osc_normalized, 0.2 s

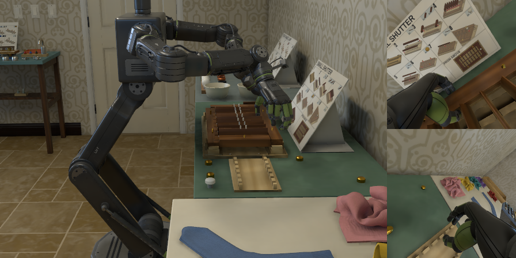R 484 -463 152, 0 0 -100, 50 -87 0, 32, tips 15 24 124, 24 70 125, 6 70 125, -10 40 67, -21 39 59. L 506 -61 55, 0 -1 -100, -100 0 0, 44, tips 14 -15 124, 23 -74 125, 6 -74 125, -10 -43 56, -22 -41 51. Base. Camera 245 -1896 588, -2 95 -30, 100 1 -2

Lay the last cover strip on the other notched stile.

[0.000, 0.000, 0.000, 0.000, 0.000, 0.000, 0.33, 0.000, 0.000, 0.000, 0.000, 0.000, 0.000, 0.000, 0.000, 0.000, 0.000, 0.000, 0.000, 0.000, 0.000, 0.000, 0.000, 0.000, 0.000, 0.000, 0.000, 0.000, 0.05, 0.006, -0.014, 0.000, 0.001, -0.015, 0.000, 0.000, -0.009, 0.000, 0.003, 0.010, 0.036, -0.003, 0.012, 0.031, 0.000, 0.000, 0.000]
